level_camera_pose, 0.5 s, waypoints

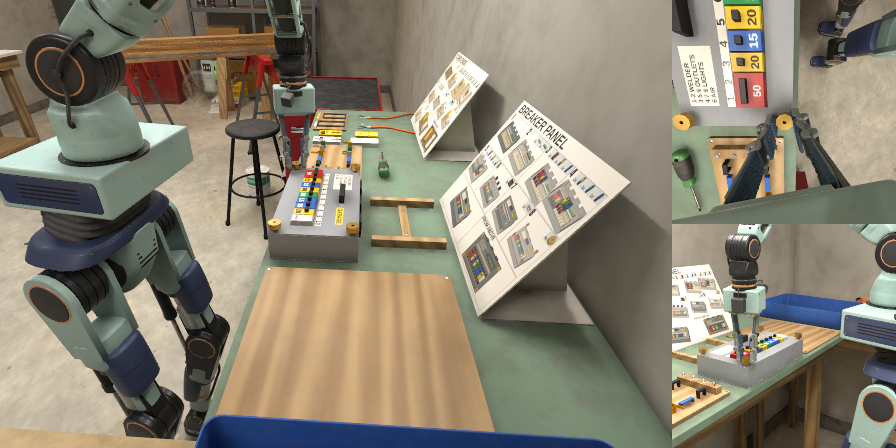R -98 398 957, 0 100 -6, -98 -1 -19, 24. Base. Camera 486, 1 53 85, 100 -1 0
R476599489500600494402499481024 B500500500

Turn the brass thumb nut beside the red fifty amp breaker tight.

R475600490496600497447500585014
